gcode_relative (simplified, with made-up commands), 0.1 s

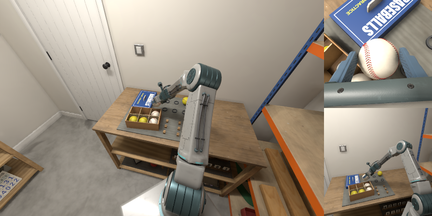R 690 -205 149, 68 11 -73, 16 -99 0, 70. Base. Head -28 42. Camera -2 111 757, 66 -34 -67, -47 -89 0

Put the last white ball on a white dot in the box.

G91 G1 X-2.8 Y22.6 Z4.9 A0.0 B0.0 C0.0 S64.7
